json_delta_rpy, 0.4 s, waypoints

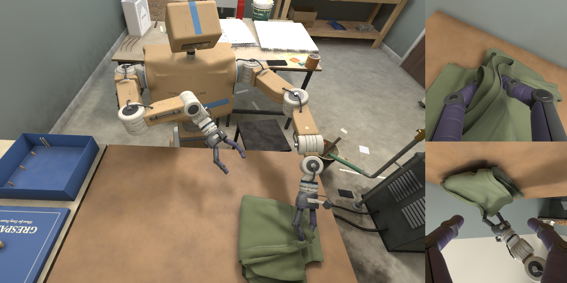R 457 122 962, 71 51 -48, -62 78 -9, 92, tips 0 -55 146, 0 54 147. L 747 296 914, 77 -24 -59, 2 -91 41, 1, tips 0 10 144, 0 -7 143. Base. Camera 907 -65 1630, -64 14 -75, 16 99 4

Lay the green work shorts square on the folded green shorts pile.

{"right": {"position": {"x": 0.0, "y": -0.1, "z": 0.0}, "thumb": {"thumb_x": 0.0, "thumb_y": -0.2, "thumb_z": 0.0}, "index": {"index_x": 0.0, "index_y": 0.4, "index_z": 0.0}}, "left": {"position": {"x": 10.4, "y": 35.8, "z": -8.3}, "rotation": {"roll": -5.7, "pitch": -1.6, "yaw": 9.2}, "thumb": {"thumb_x": 0.0, "thumb_y": -23.3, "thumb_z": -13.6}, "index": {"index_x": 0.0, "index_y": 30.7, "index_z": -20.0}}, "base": {"forward": 0.1, "left": 0.1, "turn_left": 0.0}}
